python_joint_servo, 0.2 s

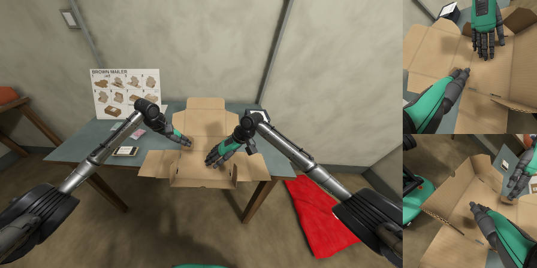R joints 53 29 -48 89 64 -89 -43, 500 -103 823, -1 -31 -95, 8 95 -31, 30, tips 56 104 74, 27 144 97, 4 153 102, -18 145 97, -40 123 85. L joints 49 31 -36 96 52 -94 -7, 515 154 869, -23 23 -95, -68 66 32, 30, tips 55 -104 75, 27 -143 96, 4 -154 102, -18 -145 97, -39 -120 89. Torso joints 238. Base. Camera 144 4 1298, 75 4 -66, 4 -100 -1
right.servo_j([0.932, 0.498, -0.836, 1.557, 1.112, -1.548, -0.748])
right.gripper.move(0.030)
right.move_thumb(0.056, 0.104, 0.074)
right.move_index(0.027, 0.144, 0.097)
right.move_middle(0.004, 0.153, 0.102)
right.move_ring(-0.018, 0.145, 0.097)
right.move_little(-0.040, 0.123, 0.085)
left.servo_j([0.864, 0.544, -0.629, 1.676, 0.902, -1.646, -0.114])
left.gripper.move(0.030)
left.move_thumb(0.055, -0.104, 0.075)
left.move_index(0.027, -0.143, 0.096)
left.move_middle(0.004, -0.154, 0.102)
left.move_ring(-0.018, -0.145, 0.097)
left.move_little(-0.039, -0.120, 0.089)
torso.move(0.238)
base.move(0.000, 0.000, 0.000)

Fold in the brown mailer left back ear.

right.servo_j([0.950, 0.480, -0.870, 1.526, 1.080, -1.576, -0.736])
right.gripper.move(0.015)
right.move_index(0.027, 0.143, 0.096)
right.move_middle(0.004, 0.140, 0.115)
right.move_ring(-0.018, 0.145, 0.098)
right.move_little(-0.041, 0.123, 0.085)
left.servo_j([0.897, 0.479, -0.681, 1.618, 0.834, -1.677, -0.017])
left.move_index(0.026, -0.144, 0.097)
left.move_middle(0.006, -0.154, 0.100)
left.move_ring(-0.018, -0.144, 0.098)
left.move_little(-0.040, -0.121, 0.086)
